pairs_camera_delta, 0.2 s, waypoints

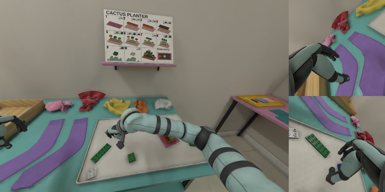R -143 219 470, -5 86 50, -88 -28 38, 27, tips 13 12 91, 13 67 92, 6 37 62. L -443 141 332, -6 86 51, 33 50 -80, 53, tips 13 -6 104, 18 -72 106, 3 -72 105. Base. Head -15 18. Camera 502, 6 -86 -51

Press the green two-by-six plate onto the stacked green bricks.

R: position x=-48 y=+14 z=-3 rotation rx=+0.3 ry=+2.0 rz=+1.6 grip=-1 thumb thumb_x=+0 thumb_y=+0 thumb_z=+0 index index_x=+0 index_y=+0 index_z=+0 middle middle_x=+0 middle_y=-1 middle_z=+0 | L: position x=+0 y=+0 z=+0 rotation rx=+0.1 ry=+0.0 rz=+0.0 grip=+1 thumb thumb_x=+0 thumb_y=-1 thumb_z=+0 index index_x=+0 index_y=-1 index_z=+0 middle middle_x=+0 middle_y=+0 middle_z=+0 | base forward=+0 left=+0 turn_left=+0.0 | head pan=+0.0 tilt=+0.1
